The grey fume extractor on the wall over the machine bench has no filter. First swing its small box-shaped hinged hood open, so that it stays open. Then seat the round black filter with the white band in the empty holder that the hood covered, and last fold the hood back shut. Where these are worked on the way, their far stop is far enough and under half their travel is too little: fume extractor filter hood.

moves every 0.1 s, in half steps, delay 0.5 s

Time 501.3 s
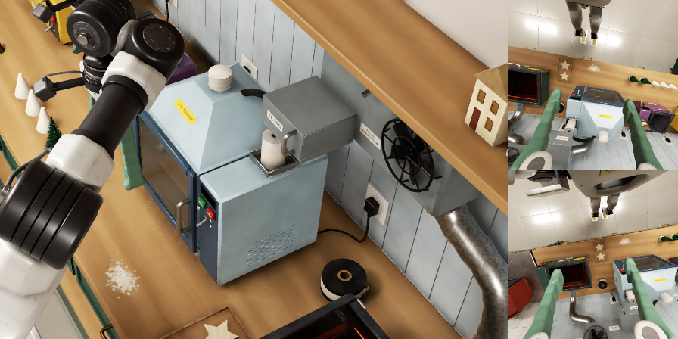C544 R456726488500600500447500585124e448681416 L436743566500600500447500585124e362679562

hold
R505510504499500502500 L504510502499500502500
R522536514497500507500e534524521 L510530507498500504500e518518523
R545570528492500514500e566550539 L527570518494500508500e545542543
R560604537488500517500e588572553 L543612527489500515500e575570559
R563616540488500517500e594586554 L551630533488500519500e585582561
R549606532491500516500e580582546 L539620526491500516500e574580550
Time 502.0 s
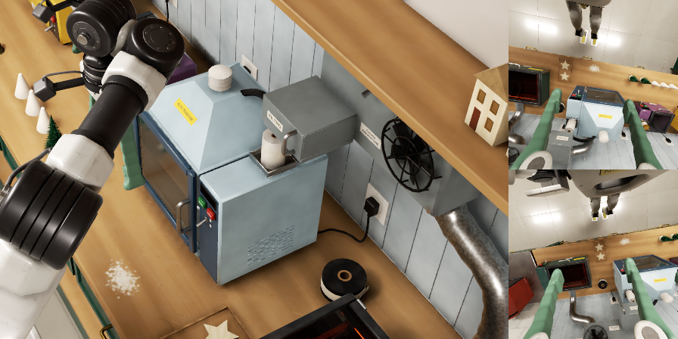C544 R456727488499600500447500585124e448681417 L436744566500600500447500585124e362679562

R531590518493500512500e559574534 L523600512493500512500e558574536
R518580510493500510500e548570530 L511586505493500510500e548570530
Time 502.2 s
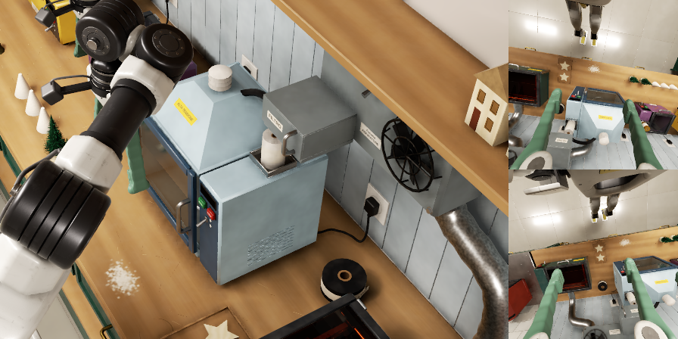C544 R460735490494600497447499585124e456686422 L438752567496600498447500585124e367683567

R514578508494500508500e543568527 L509584504494500508500e545568528
R520576513494500508500e531560524 L513582510494500508500e537566525
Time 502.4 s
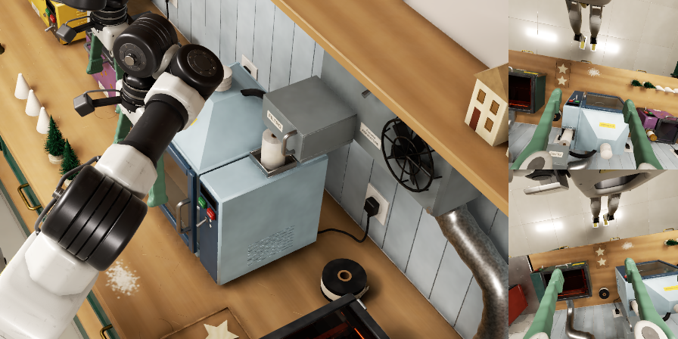C544 R467748495488599493447500585124e466695428 L444766571489599493447500585124e377693574

R520560513497500507500e520552513 L515566511497500507500e526556509
R511532509498500504500e512534503 L510534507498500504500e513532499
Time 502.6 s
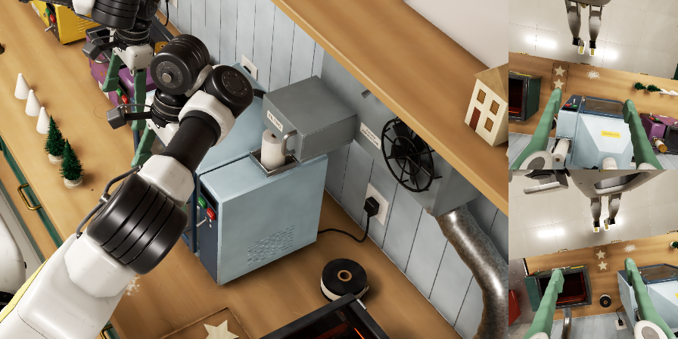C544 R472758498482598489447500585124e473704432 L448778573484598490447500585124e383701578

Re503510499
hold
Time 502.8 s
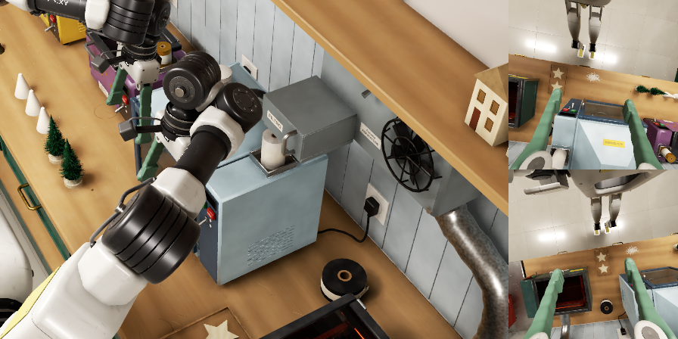C544 R473767499479597487447500585124e478712435 L448787573481597488447500585124e389709581

hold
L501506503
